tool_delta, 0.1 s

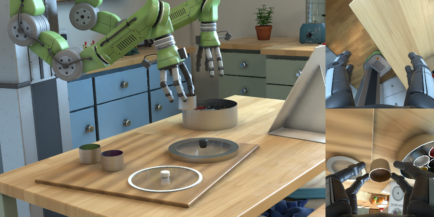R 41 319 1574, 26 96 -10, 34 1 94, 60, tips 18 -38 139, 18 38 139, -18 34 148, -18 -32 148. L 160 318 2019, 0 100 0, 27 0 -96, 126, tips 18 74 147, 18 -74 147, -18 -74 147, -18 74 147. Base. Camera 446, -1 22 98, 100 5 0

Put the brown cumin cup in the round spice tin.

R482534503504500517501i500500500m500491499r500509499 L500500500 B500500500
